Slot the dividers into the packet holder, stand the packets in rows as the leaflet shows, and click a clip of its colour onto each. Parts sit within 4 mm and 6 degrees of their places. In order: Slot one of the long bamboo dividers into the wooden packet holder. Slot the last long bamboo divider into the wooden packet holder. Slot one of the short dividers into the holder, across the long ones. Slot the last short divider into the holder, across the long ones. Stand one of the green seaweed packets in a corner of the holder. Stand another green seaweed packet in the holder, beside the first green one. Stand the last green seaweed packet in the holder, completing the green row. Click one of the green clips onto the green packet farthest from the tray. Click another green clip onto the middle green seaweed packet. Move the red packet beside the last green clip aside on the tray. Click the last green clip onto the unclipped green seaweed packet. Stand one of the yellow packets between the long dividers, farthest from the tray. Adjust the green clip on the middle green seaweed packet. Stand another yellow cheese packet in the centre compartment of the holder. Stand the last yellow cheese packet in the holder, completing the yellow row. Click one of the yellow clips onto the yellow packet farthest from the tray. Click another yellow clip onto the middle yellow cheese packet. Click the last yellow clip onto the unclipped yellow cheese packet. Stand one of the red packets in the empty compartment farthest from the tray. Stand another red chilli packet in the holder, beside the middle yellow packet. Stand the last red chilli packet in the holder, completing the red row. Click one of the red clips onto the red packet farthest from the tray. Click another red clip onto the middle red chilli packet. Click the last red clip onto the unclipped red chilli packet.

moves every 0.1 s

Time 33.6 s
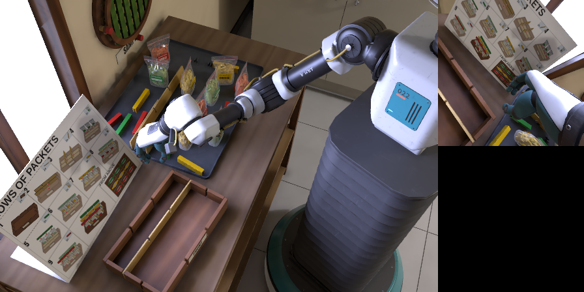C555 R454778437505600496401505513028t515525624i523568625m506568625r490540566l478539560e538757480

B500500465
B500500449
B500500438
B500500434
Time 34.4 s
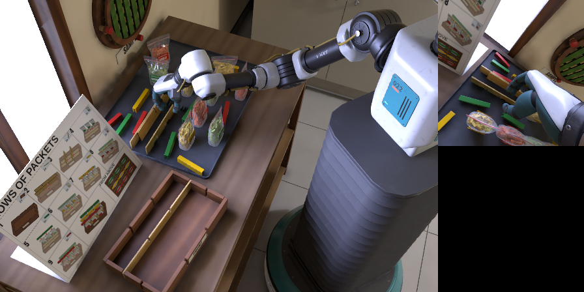C555 R462778486503600494409505541028t515525624i523568625m506568625r490540566l478539560e554757502

hold
hold
R500499500 B500500500
R498500509500498500500
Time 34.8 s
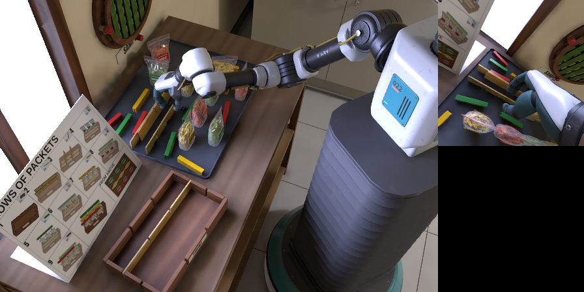C555 R462778487503600494409505542028t515525624i523568625m506568625r490540566l478539560e555757503

R496501520501496500500
R494503531501495500500
R493505538501494500500
R491506544501492500500
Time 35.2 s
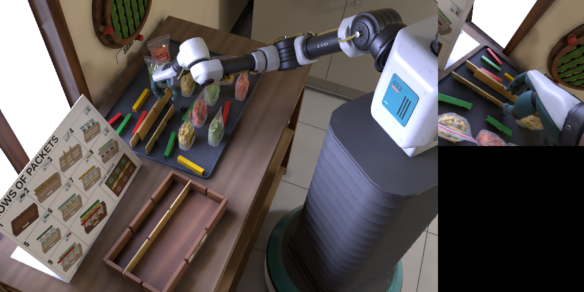C555 R459781500504600496406505534028t515525624i523568625m506568625r490540566l478539560e556751515

R490507544501492500500
R491510540501493500500
R494514531501494500500
R497518518
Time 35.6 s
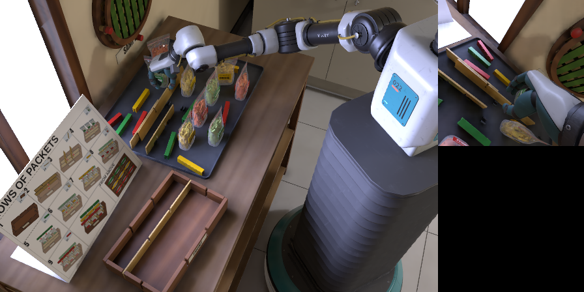C555 R455786516505600498403506525028t515525624i523568625m506568625r490540566l478539560e556743525

R499519507
R501513500
R501504499501500501500
hold
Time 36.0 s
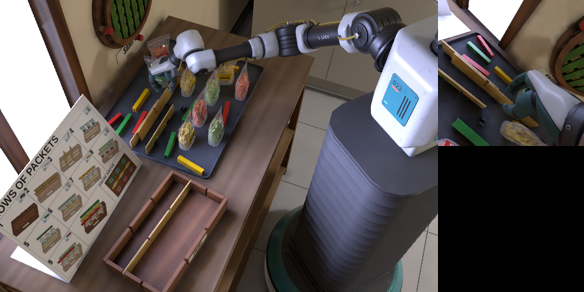C555 R455791516505600498403505525028t515525624i523568625m506568625r490540566l478539560e557745524

R501498499
hold
R499501500
R496506502
R495512502500500499500
